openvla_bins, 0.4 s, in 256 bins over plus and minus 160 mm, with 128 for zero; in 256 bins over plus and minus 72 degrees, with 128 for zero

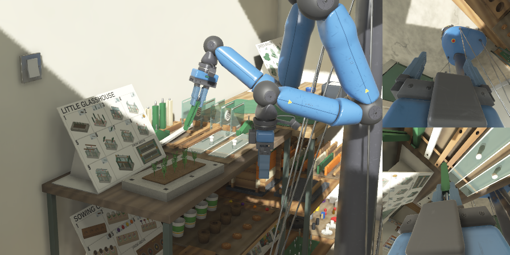R 21 -93 2273, -28 95 16, 89 19 43, 19. L 211 119 1757, -1 96 28, 8 -28 96, 94. Base. Camera 734, 1 -96 -28

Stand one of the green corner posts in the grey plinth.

121 147 66 102 181 129 0 128 128 128 128 128 128 255 128 128 128
